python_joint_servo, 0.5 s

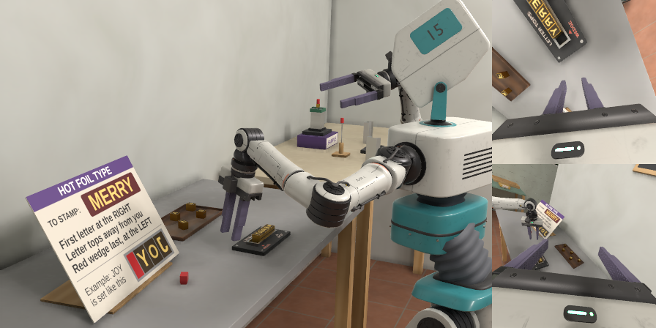R joints 78 18 -30 123 -109 76 11, 396 73 398, 39 90 -22, 91 -33 26, 128. L joints 111 106 -92 112 -94 99 -87, 320 551 79, 18 8 -98, -98 5 -18, 39. Torso joints 273. Base. Camera -892 1556 644, 73 -64 -23, -66 -75 1
right.servo_j([1.358, 0.307, -0.516, 2.142, -1.896, 1.333, 0.187])
right.gripper.move(0.128)
left.servo_j([1.940, 1.848, -1.607, 1.963, -1.643, 1.728, -1.520])
left.gripper.move(0.039)
torso.move(0.273)
base.move(0.000, 0.000, 0.000)

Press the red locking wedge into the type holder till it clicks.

right.servo_j([1.353, 0.308, -0.517, 2.146, -1.899, 1.332, 0.187])
left.servo_j([1.905, 1.921, -1.576, 1.710, -1.824, 1.656, -2.384])
torso.move(0.275)
